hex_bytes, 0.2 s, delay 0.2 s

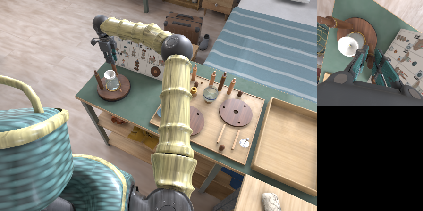R -292 878 895, 0 100 -1, 29 1 96, 20. Camera 1065, -2 84 55, 100 2 0

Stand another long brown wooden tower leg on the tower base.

7FF80482C8008007FFFFA
